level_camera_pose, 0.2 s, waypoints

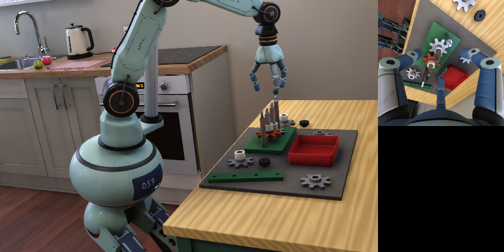R 240 390 1501, 0 100 1, 91 0 -41, 84, tips 0 -50 147, 43 25 146, -43 25 146. Base. Camera 587, -4 31 95, 99 12 0
R560597625500600501591500459084t500500500i500500500m500500500 B500500500

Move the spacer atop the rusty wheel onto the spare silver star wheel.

R555598613500600500591500459083
